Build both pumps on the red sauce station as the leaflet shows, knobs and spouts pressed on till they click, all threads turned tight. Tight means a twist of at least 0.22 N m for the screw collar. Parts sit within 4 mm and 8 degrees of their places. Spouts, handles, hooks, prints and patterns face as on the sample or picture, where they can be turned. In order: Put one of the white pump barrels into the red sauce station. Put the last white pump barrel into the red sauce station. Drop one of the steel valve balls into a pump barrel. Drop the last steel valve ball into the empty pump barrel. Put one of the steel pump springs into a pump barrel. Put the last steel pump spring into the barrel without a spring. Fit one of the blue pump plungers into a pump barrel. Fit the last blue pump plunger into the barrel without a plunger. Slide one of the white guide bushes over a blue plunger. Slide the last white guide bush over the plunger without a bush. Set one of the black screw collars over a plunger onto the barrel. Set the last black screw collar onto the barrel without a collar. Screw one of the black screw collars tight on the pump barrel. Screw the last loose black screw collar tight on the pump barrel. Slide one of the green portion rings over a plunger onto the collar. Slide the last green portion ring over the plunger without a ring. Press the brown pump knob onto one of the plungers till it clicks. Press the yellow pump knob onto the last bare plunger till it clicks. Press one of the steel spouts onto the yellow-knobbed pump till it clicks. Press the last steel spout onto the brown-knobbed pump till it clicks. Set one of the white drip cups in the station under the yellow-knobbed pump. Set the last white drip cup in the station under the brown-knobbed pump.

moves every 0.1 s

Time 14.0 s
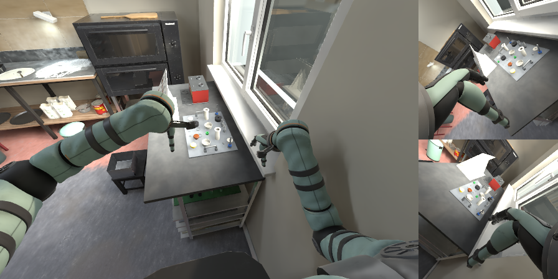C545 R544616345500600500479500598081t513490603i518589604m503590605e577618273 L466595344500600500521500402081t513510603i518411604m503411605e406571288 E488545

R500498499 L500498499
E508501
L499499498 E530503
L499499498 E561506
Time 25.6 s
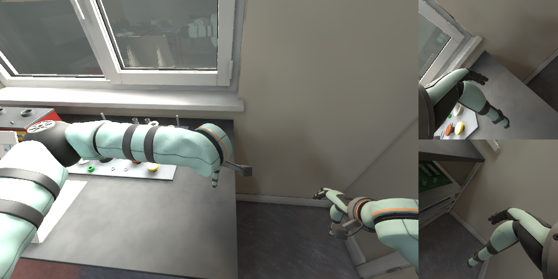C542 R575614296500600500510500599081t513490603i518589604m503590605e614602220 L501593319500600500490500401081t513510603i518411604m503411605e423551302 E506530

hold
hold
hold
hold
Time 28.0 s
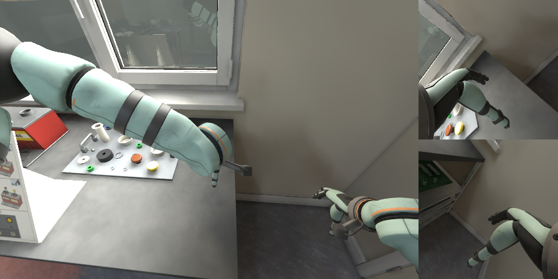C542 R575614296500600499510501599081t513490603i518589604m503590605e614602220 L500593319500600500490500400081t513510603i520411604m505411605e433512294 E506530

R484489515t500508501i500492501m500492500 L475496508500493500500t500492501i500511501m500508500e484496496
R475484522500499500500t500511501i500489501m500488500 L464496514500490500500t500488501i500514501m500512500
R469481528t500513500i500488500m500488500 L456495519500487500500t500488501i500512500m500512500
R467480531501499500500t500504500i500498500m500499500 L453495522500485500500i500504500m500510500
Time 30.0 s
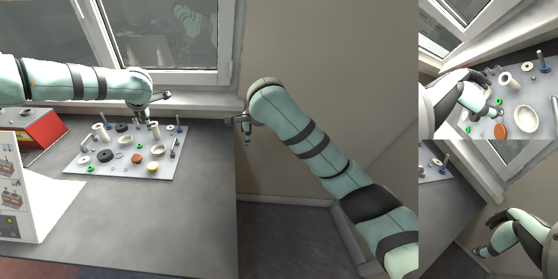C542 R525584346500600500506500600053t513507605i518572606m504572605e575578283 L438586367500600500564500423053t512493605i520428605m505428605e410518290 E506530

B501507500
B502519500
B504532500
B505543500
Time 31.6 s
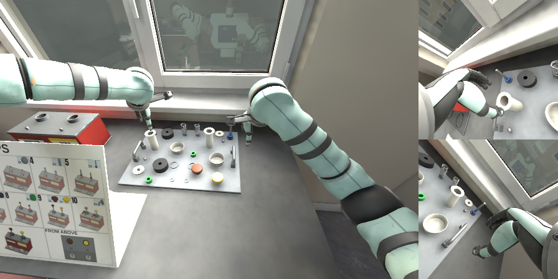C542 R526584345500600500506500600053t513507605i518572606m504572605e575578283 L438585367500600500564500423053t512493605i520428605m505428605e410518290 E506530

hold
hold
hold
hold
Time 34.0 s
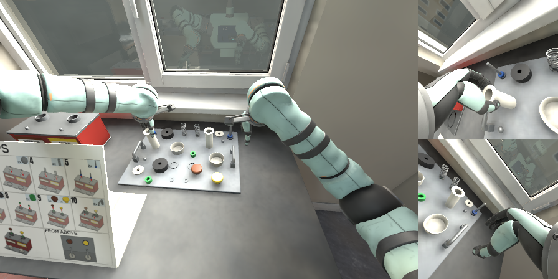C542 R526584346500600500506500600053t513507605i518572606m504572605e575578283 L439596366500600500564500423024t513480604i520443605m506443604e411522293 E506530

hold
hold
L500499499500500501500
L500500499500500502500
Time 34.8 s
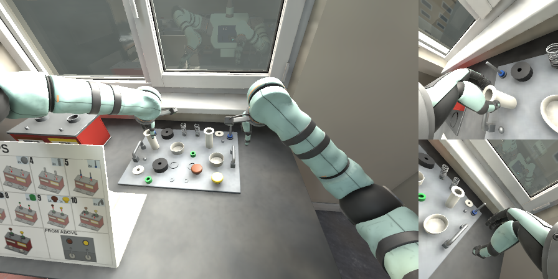C542 R526584346500600500506500600053t513507605i518572606m504572605e575578283 L439597366495600499564502423024t513480604i521444605m506443604e413523294 E506530

L501500499500500503500
L501501498499500503500
L501501498499500503500
L500500499500500503500t500487497i499506499m499507498
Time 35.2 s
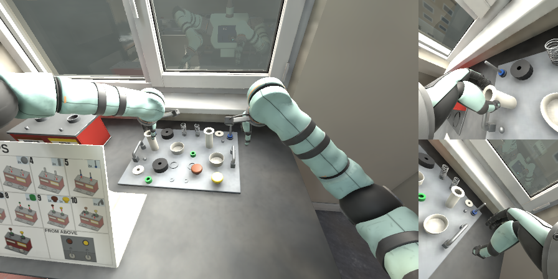C542 R525584346500600500506500600053t513507605i518572606m504572605e575578283 L439599366490600498563505423024t513480604i521444605m506443604e415523295 E506530

L500499499t500496499i500502499m500502499
Lt500501500i500499500m500499500
Lt500501500i500499500
Lt500501500i500498500m500498500
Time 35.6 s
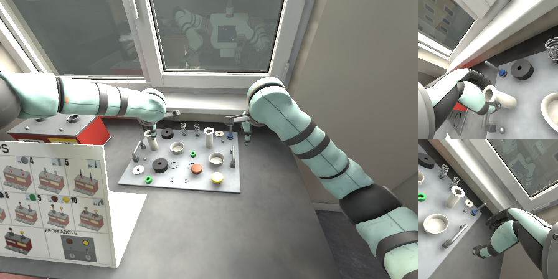C542 R526584346500600500506500600053t513507605i518572606m504572605e575578283 L439599366489599499563506423028t513482604i521442605m506441605e416524295 E506530

Lt500502500i500498500m500498500
Lt500506500i500493500m500493500
Lt500511500i500488500m500488500
Li499489500
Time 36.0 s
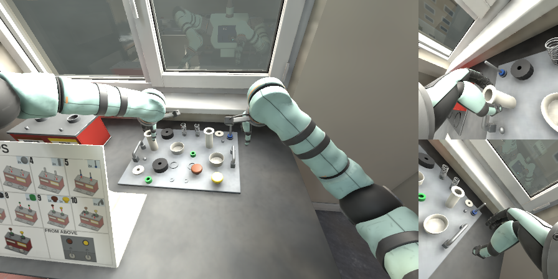C542 R525584346500600500506500600053t513507605i518572606m504572605e575578283 L439599366490599499563506423044t513489604i521433605m506433605e416524295 E506530

hold
Li499497500
hold
hold
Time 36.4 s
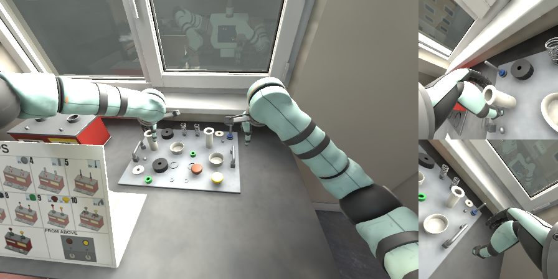C542 R526584346500600500506500600053t513507605i518572606m504572605e575578283 L439599366490599499563506423052t513493604i520429605m506429605e416524295 E506530

hold
Li500499500
L500497499500500499500
L500496498501500497500
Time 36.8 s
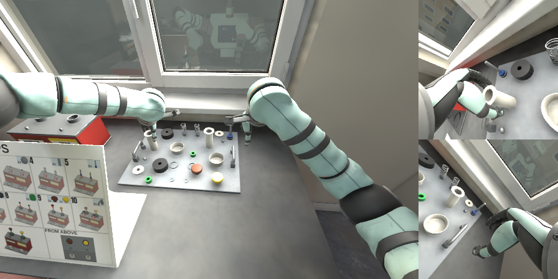C542 R525584346500600500506500600053t513507605i518572606m504572605e575578283 L439598366491600499563505423053t513494604i520428605m506428605e415523295 E506530

L499495498501500496500
L499494499500500496500
L499495499500500496500
L499495499501500497500
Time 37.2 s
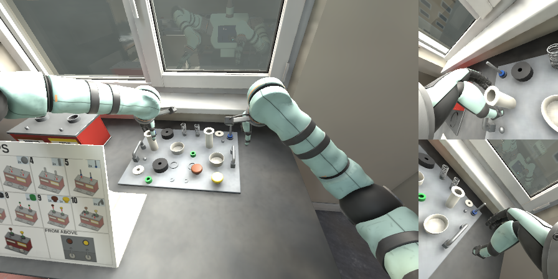C542 R526584346500600500506500600053t513507605i518572606m504572605e575578283 L439597366497600499564501423053t513494604i520428605m506428605e413523293 E506530

L499495498501500497500
L500495498501500497500
L500496499500500498500
hold
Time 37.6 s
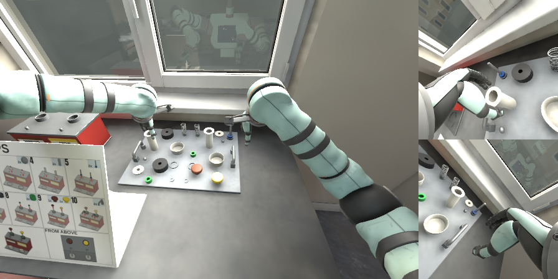C542 R526584346500600500506500600053t513507605i518572606m504572605e575578283 L439596366500600500564500423053t513494604i520428605m506428605e411523292 E506530

hold
hold
Lt500494500i500506500m500505500
hold
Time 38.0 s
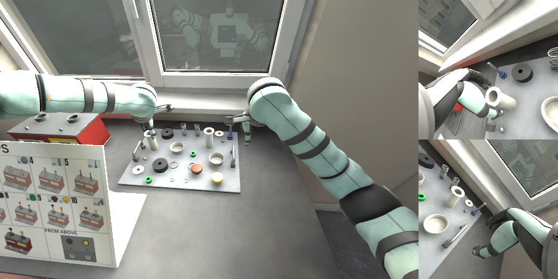C542 R526584346500600500506500600053t513507605i518572606m504572605e575578283 L439596366500600500564500423051t513493604i520429605m506429605e411523292 E506530

Lt500494500
Lt500495500i500505500m500504500
Lt500496500i500505500m500504500
Lt500496500m500504500
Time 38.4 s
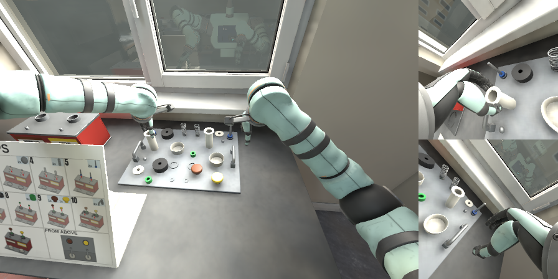C542 R526584346500600500506500600053t513507605i518572606m504572605e575578283 L439596366500600500564500423038t513486604i520436605m506436605e411523292 E506530

Lt500501500i500504500m500504500
Li500499500m500499500
Lt501492500i500503500m500502500
Lt501483497i499506499m500505499
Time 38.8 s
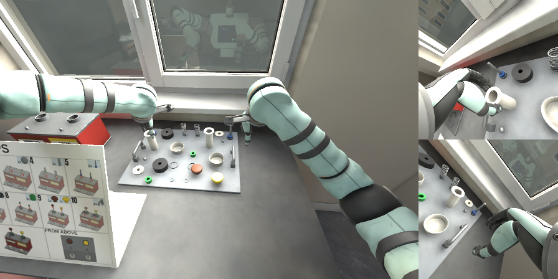C542 R526584346500600500506500600053t513507605i518572606m504572605e575578283 L439596366500600500564500423036t513486604i520437605m506436605e411523292 E506530

Lt502478495i499510498m499509497
Lt501481496m499510497
Lt501481496i499512498m500511497
hold
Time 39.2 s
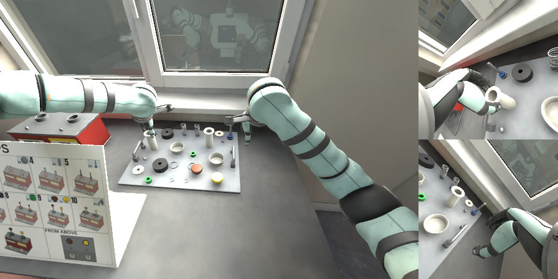C542 R526584346500600500506500600053t513507605i518572606m504572605e575578283 L439596366500600500564500423034t513484604i520438605m505438605e411523292 E506530

hold
Lt501480495
hold
Rt500499500i500501500
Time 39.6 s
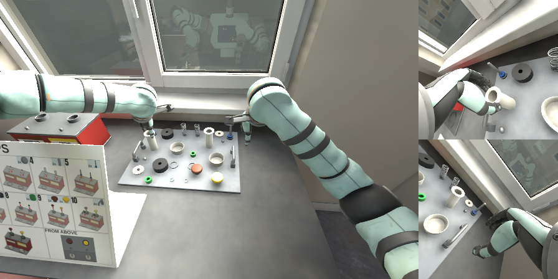C542 R526584346500600500506500600053t513507605i518572606m504572605e575578283 L439596366500600500564500423034t512484604i520438605m505438605e411523292 E506530

Rt500495500i501505500m500503500
Rt500489500i501511500m501508500
Rt500485499i502514499m501514500
Rt500487499i502512499m502514500
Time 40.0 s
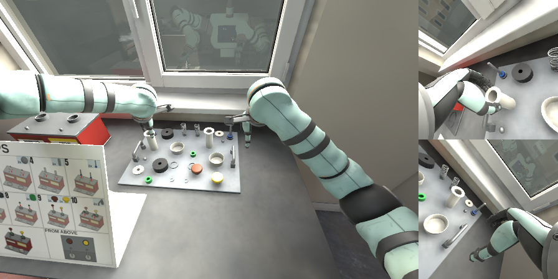C542 R526584346500600500506500600076t513495604i519584605m504582606e575578283 L439596366500600500564500423034t512484604i520438605m505438605e411523292 E506530

Rm501510500
Rt500496499
Ri500501500
hold
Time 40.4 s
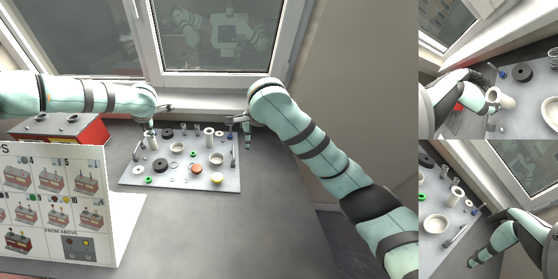C542 R526584346500600500506500600081t512489603i520589604m505589606e575578283 L439596366500600500564500423034t512484604i520438605m505438605e411523292 E506530

hold
R495499502500496500500t500506501i500492501m500495499 L501487498
R490500507500492500500t500511501i500488501m500489499 L501475498t503480495
R484501511500489500500t500512501i500488500m500489500 L502463500
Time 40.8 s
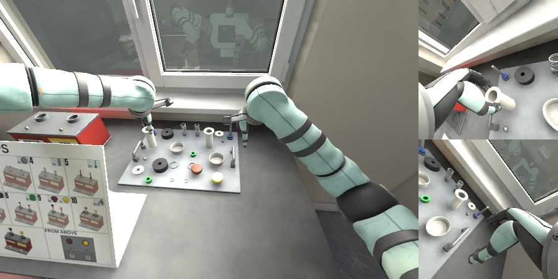C542 R522585348500600500498500600072t513497604i520579607m505582605e574577284 L439589366500600500564500423034t513484604i520438605m505438605e410520291 E506530

R480502514501486500500t500512500i500493499m500488500 L506455502
R479502515501484500500t500505500i500499499m500494500 L512453504e514483498
R479502516500483501500t500505500i500497500m500495500 L519454507500501500500
R479502516500483501500t500507500i500496500 L525458511500506500500
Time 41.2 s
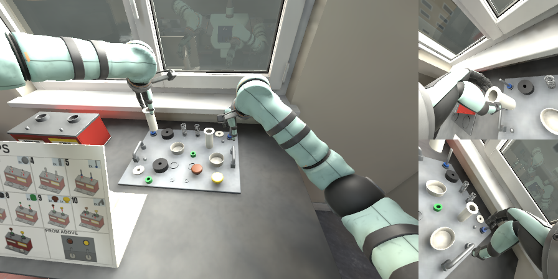C542 R513587356500600499474501596057t513505604i520574605m505574605e568575286 L445569369501600500562499422034t514484604i521438605m505438605e415513290 E506530

R478502516501483501500t501519499i499490500m500492499 L529462513500511500500
R477502516501483500500t500503500i500499500m500499500 L532465515501513500500
R478502516501484500500t500496500 L534468516501513500500
R479502516501484501500 L534470516501512500500
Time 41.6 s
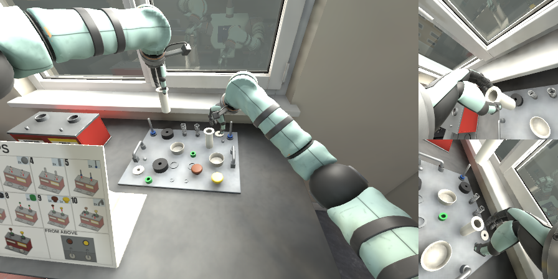C542 R503588363501600500450501587049t513510604i520571605m505571605e559569288 L459555377501600499546499411034t514484604i521438605m505438605e425512292 E506530

R480501515501485501500 L534472515501511500500
R483500511500487501500 L528477512501509500500
R488500507500491500500 L520484508501506500500
R494499503501495500500 L510491503
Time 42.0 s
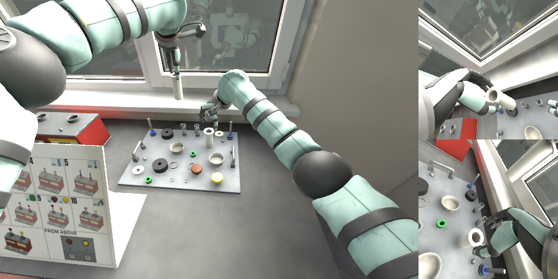C542 R496589368500600499437501578053t513507604i520572605m505572605e548562289 L469547382501600500536499407034t514484604i521438605m505438605e439514295 E506530

R498499499 L503496499
Lt500480495m500509498
hold
hold
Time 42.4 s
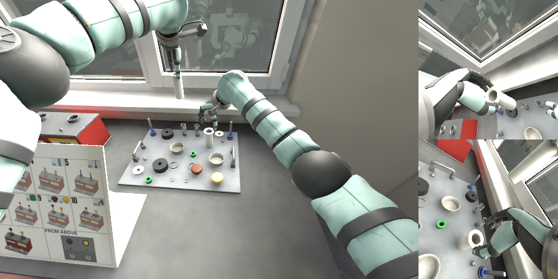C542 R496590369500600500436500577053t513507604i520572605m505572605e547561290 L470546382500600500536500407034t513484604i521438605m505437605e440514295 E506530

hold
R501497497
R502496496 L500499497
R502497496
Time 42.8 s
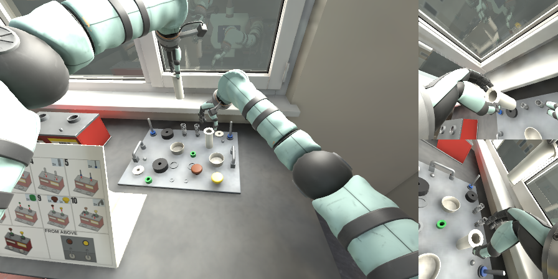C542 R496589368500600500436500577053t513507604i520572605m505572605e548562290 L470547382500600500536500407034t512484604i521438605m506437605e440514295 E506530

hold
hold
R500500497
R500508497 Lt503480495m500510497
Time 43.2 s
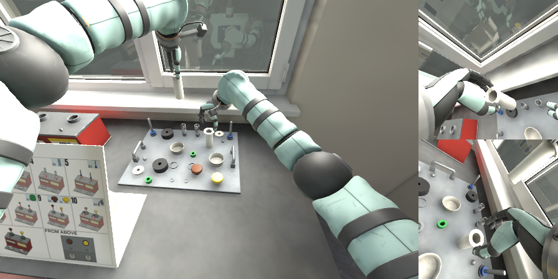C542 R496590368500600500436500577053t513507604i520572605m505572605e548562290 L470547382500600500536500407034t512484604i521438605m506437605e440514295 E506530

R500516497
R500514497
R501509498t500503500i500498500m500497500
Rt500505500i500495500m500495500 L500498497
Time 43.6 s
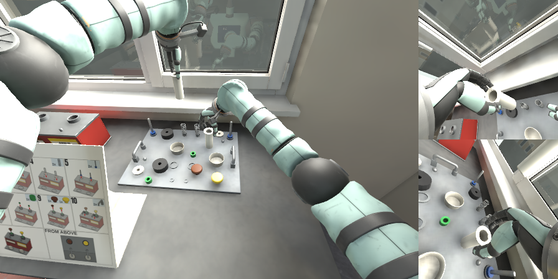C542 R496596368500600500436500577051t513508604i520571605m505571605e548566289 L470547382500600500536500407034t513484604i521438605m506437605e440514295 E506530

Rt500505500
Rt500505500i500495500m500495500
R500498498500501500500t500504500i500495500m500495500
Rt500504500i500495500m500495500
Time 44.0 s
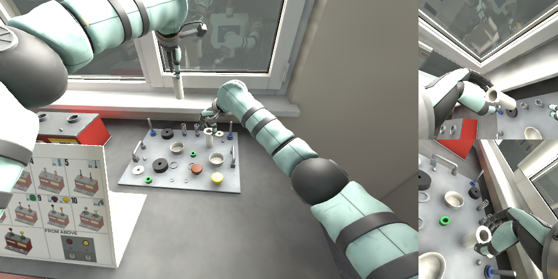C542 R496596368500600500437500577039t513513604i520565605m505565605e548566289 L470547382500600500536500407034t513484604i521438605m506437605e440514295 E506530

Rt500504500i500495500m500495500
Rt500499500i500495500m501500500
Rt500504499i500498499m500498499
Rt501513498i499495499m500495499
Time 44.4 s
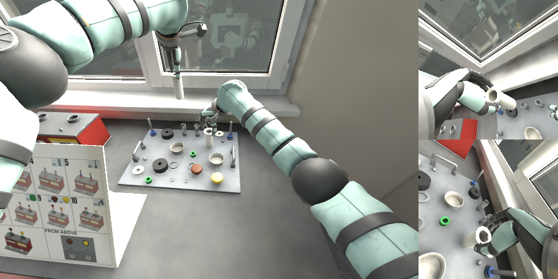C542 R496596368500600500437500577038t513513604i520562605m505563605e548566289 L470547382500600500536500407034t513484604i521438605m506437605e440514295 E506530

Rt502522495i499492498m500491497
R501496497
R501485497t501521495i499489498m500490497
R501472498
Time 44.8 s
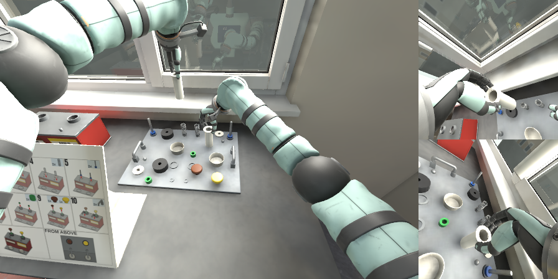C542 R496592368500600500437500577035t513516604i520563605m506562605e548565289 L470547382500600500536500407034t513484604i521438605m506437605e440514295 E506530

R503458498 Lt503480495i498512497
R506449497
R511446496500499500500
R516447495
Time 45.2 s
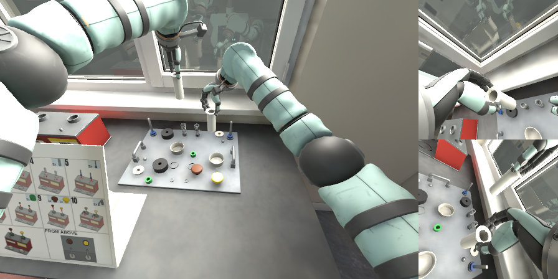C542 R499571367500600500436500577035t512516604i520562605m506562605e549554291 L470547382500600500536500407034t514484604i520438605m506438605e440514295 E506530

R521453494
R524461494500501500500
R521472494500504500500
R517480495500508500500
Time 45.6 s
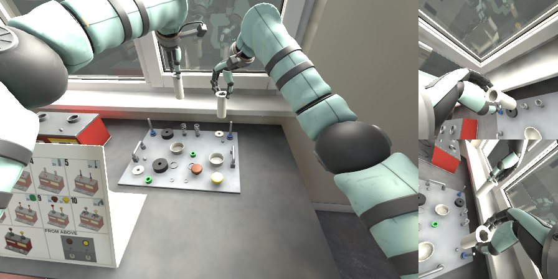C542 R508556366500600500439500580035t512516604i520562605m506562605e553546291 L470547382500600500536500407034t514484604i520438605m506438605e440514295 E506530

R517483496500512500500
R519484495500514500500 Lt500480495
R520486494500512500500
R521486495500510500500
